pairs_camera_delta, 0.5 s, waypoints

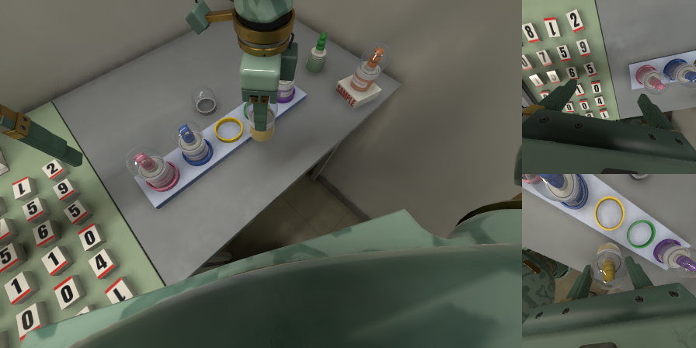R 2 -118 350, 0 40 92, 9 -91 40, 59. L -316 -8 254, 0 39 92, 96 -27 11, 110. Base. Camera 1193, 0 -40 -92

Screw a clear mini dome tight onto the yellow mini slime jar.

R: position x=-26 y=-10 z=+0 rotation rx=+0.2 ry=-22.9 rz=-53.3 grip=-9 | L: position x=+0 y=+0 z=+0 | base forward=+0 left=+0 turn_left=+0.0
